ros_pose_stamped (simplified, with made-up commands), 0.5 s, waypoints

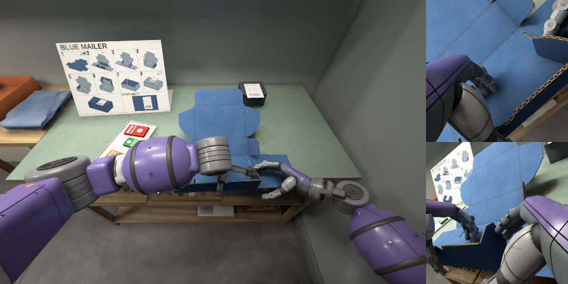R 396 -151 40, -14 90 -41, 98 18 6, 75, tips 15 2 125, 21 93 126, 4 92 125, -12 92 121. L 410 -24 27, -22 3 -98, -97 11 22, 81, tips 15 1 124, 21 -92 125, 4 -98 124, -12 -90 122. Base. Head 0 50. Camera 159 0 519, 64 0 -77, 0 -100 0
right_pose: {position: {x: 0.3960, y: -0.1510, z: 0.0396}, orientation: {x: -0.526, y: -0.656, z: -0.365, w: 0.400}}
right_gripper: {position: 0.0751}
right_thumb: {thumb_x: 0.0152, thumb_y: 0.0022, thumb_z: 0.1247}
right_index: {index_x: 0.0207, index_y: 0.0926, index_z: 0.1255}
right_middle: {middle_x: 0.0041, middle_y: 0.0919, middle_z: 0.1253}
right_ring: {ring_x: -0.0125, ring_y: 0.0924, ring_z: 0.1214}
left_pose: {position: {x: 0.4104, y: -0.0243, z: 0.0271}, orientation: {x: 0.660, y: -0.743, z: -0.084, w: 0.074}}
left_gripper: {position: 0.0806}
left_thumb: {thumb_x: 0.0153, thumb_y: 0.0005, thumb_z: 0.1244}
left_index: {index_x: 0.0205, index_y: -0.0922, index_z: 0.1252}
left_middle: {middle_x: 0.0043, middle_y: -0.0979, middle_z: 0.1238}
left_ring: {ring_x: -0.0123, ring_y: -0.0905, ring_z: 0.1216}
base: {forward: 0.0000, left: 0.0000, turn_left: 0.000}
head: {pan: 0.001, tilt: 0.873}

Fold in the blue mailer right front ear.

right_pose: {position: {x: 0.3716, y: -0.1251, z: 0.0420}, orientation: {x: -0.487, y: -0.680, z: -0.310, w: 0.452}}
right_gripper: {position: 0.0752}
right_thumb: {thumb_x: 0.0152, thumb_y: 0.0014, thumb_z: 0.1249}
right_index: {index_x: 0.0208, index_y: 0.0930, index_z: 0.1255}
right_middle: {middle_x: 0.0040, middle_y: 0.0926, middle_z: 0.1254}
right_ring: {ring_x: -0.0125, ring_y: 0.0926, ring_z: 0.1214}
left_pose: {position: {x: 0.4086, y: -0.0223, z: 0.0202}, orientation: {x: 0.660, y: -0.741, z: -0.093, w: 0.082}}
left_gripper: {position: 0.0794}
left_thumb: {thumb_x: 0.0153, thumb_y: -0.0013, thumb_z: 0.1247}
left_index: {index_x: 0.0207, index_y: -0.0930, index_z: 0.1259}
left_middle: {middle_x: 0.0042, middle_y: -0.0954, middle_z: 0.1251}
left_ring: {ring_x: -0.0124, ring_y: -0.0903, ring_z: 0.1216}
base: {forward: 0.0000, left: 0.0002, turn_left: 0.000}
